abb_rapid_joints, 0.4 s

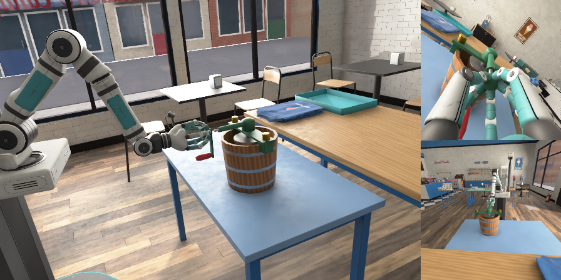R joints 5 36 124 -14 -69 113, 721 -1 996, 99 14 -3, 13 -94 -31, 18, tips 0 -17 145, 17 -6 146, 10 14 146, -10 14 146, -16 -6 146. Torso joints 645. Base. Camera 508 -1111 1412, 19 91 -37, 97 -24 -10
MoveAbsJ [5.2,36.3,124.1,-14.5,-69.4,112.6], vmax, fine, tool0;
g_MoveTo 18.4;
Set_thumb [0.0,-17.0,145.4];
Set_index [16.9,-5.6,145.7];
Set_middle [10.0,13.8,145.8];
Set_ring [-10.4,14.1,145.6];
Set_little [-16.5,-5.7,146.0];
Set_torso [644.9];
Set_base [0.0,0.0,0.0];

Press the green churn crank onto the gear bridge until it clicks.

MoveAbsJ [5.2,36.3,123.9,-14.4,-69.1,112.6], vmax, fine, tool0;
g_MoveTo 3.9;
Set_thumb [0.0,-1.7,135.8];
Set_index [-7.0,0.8,129.7];
Set_middle [-3.2,-3.0,132.8];
Set_ring [6.5,-3.9,128.8];
Set_little [8.5,-1.7,129.1];
